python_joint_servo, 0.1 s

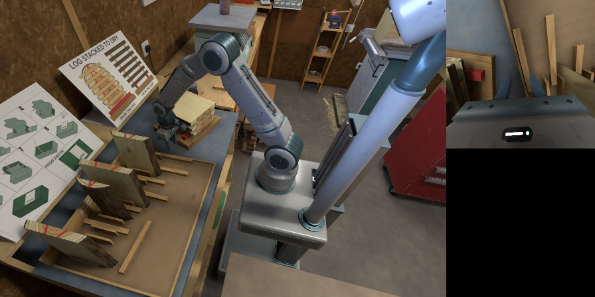R joints 13 36 3 106 -1 38 -1, 550 -93 98, 0 1 -100, 15 99 1, 38. Torso joints 599. Base. Camera 160 547 844, 14 -67 -73, -97 -23 2
arm.servo_j([0.229, 0.630, 0.045, 1.850, -0.025, 0.665, -0.017])
arm.gripper.move(0.038)
torso.move(0.599)
base.move(0.000, 0.000, 0.000)

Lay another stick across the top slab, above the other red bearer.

arm.servo_j([0.215, 0.648, 0.066, 1.888, -0.063, 0.617, -0.078])
